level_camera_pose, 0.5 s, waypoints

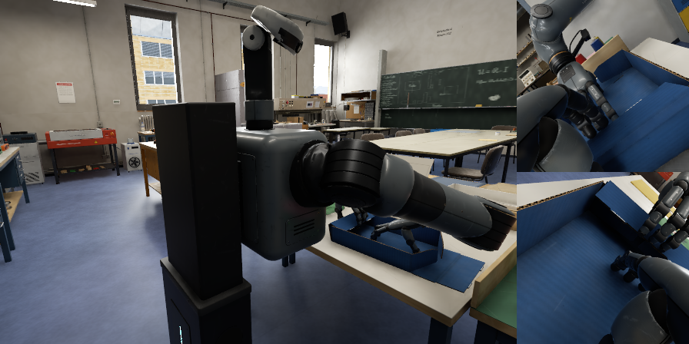R 474 493 901, -1 100 1, -66 -2 75, 96, tips 17 -37 106, 32 130 106, 6 130 108, -20 130 104. L 356 439 1036, 20 95 -22, -61 30 73, 63, tips 17 -9 124, 27 -90 125, 6 -86 124, -16 -86 121. Base. Camera 1292, -1 22 98, 100 2 0
R619623475499600501434498575096t500500500i500500500m500500500r500500500 L589610509520595478439530573063t500500500i500500500m500500500r500500500 B500500500

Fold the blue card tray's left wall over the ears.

R619626475498600500435499576096t502504503m500495504 L590611508518596478438529573041t500495500i500507500m500505500r500501500
